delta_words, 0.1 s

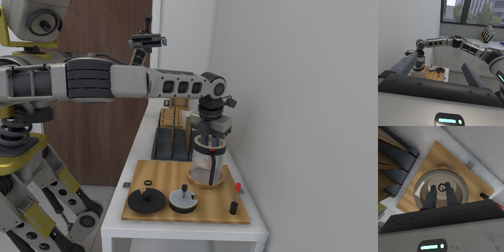R 96 311 644, 13 97 18, 80 0 -60, 22. L -145 33 896, 22 7 -97, -96 16 -21, 110. Base. Camera 411, 4 35 94, 99 -10 0

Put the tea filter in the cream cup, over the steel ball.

R left 2 up 34 near 3 L right 0 B500500500
